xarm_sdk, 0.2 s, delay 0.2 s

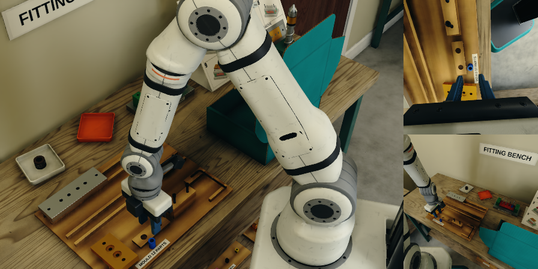R 411 2 955, 1 0 -100, -87 49 -1, 32. Base. Camera 137 646 1913, 17 -69 -70, -97 -23 0
arm.set_servo_cartesian([411.1, 1.9, 954.6, -179.7, 0.1, -119.5])
arm.set_gripper_position(244)
base.move(0.0, 0.0, 0.0)

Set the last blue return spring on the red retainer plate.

arm.set_servo_cartesian([412.2, 0.1, 899.3, -179.8, 0.2, -119.5])
